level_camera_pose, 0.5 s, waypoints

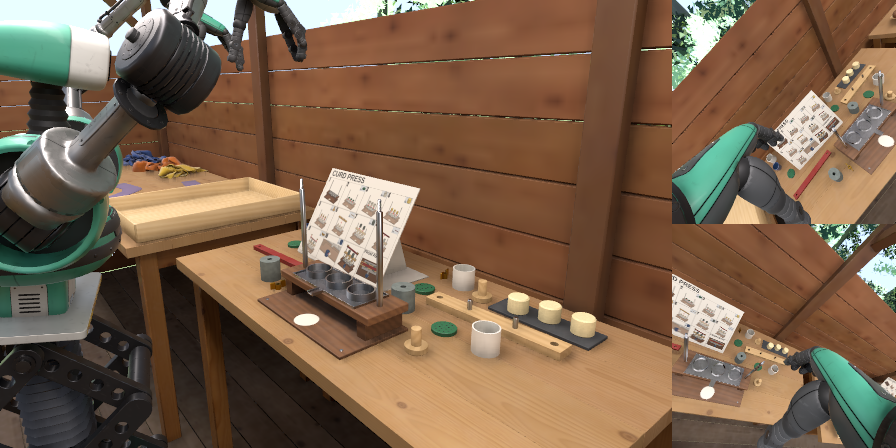R -124 -43 925, 0 100 1, 94 0 34, 96, tips 15 -12 123, 21 106 124, 4 106 125, -13 107 122, -28 104 102. L -294 -36 1268, 0 100 1, -94 1 -33, 96, tips 15 12 123, 21 -106 124, 4 -106 125, -13 -107 122, -28 -104 102. Base. Camera 553, -1 28 96, 100 3 0
R469489481500600501594500534096t500500500i500500500m500500500r500500500l500500500 L426491567500600501406501467096t500500500i500500500m500500500r500500500l500500500 B500500500

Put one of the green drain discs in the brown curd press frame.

R469489483500600500594500534096 L427492569500600500406500466096 B555598508
